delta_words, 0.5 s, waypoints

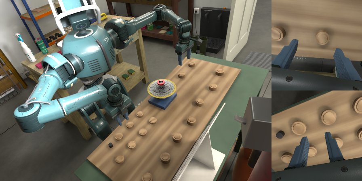R -174 670 578, 2 100 1, 73 -2 69, 32. L 190 645 973, 1 100 0, -73 0 -68, 71. Base. Camera 774, -11 65 75, 99 17 0

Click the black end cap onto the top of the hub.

R left 75 down 44 near 74 tipnear 1 ccw 16 tipleft 1 L right 0 B500500500
